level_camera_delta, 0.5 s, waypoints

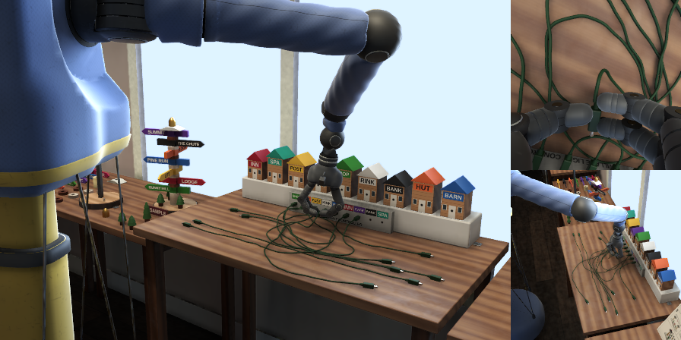R 203 590 1723, -13 99 7, -94 -15 31, 4, tips 0 -15 158, 15 10 159, -15 12 160. Base. Camera 649, 0 25 97, 100 0 0

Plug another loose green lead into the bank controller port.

R619518471502530503496t500515490i500489494m500486492 B500500500
